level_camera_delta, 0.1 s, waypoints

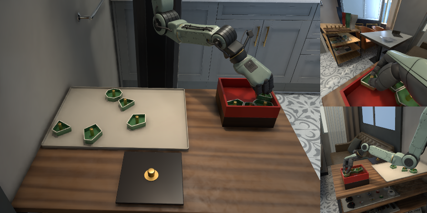R 404 596 863, 44 88 18, 46 -4 -89, 0, tips 20 43 148, 22 70 150, 8 54 76, -13 51 68. Camera 707, 0 62 79, 100 0 0

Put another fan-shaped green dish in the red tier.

R500512496500500500499t501508498i501494498m500499500r500499500
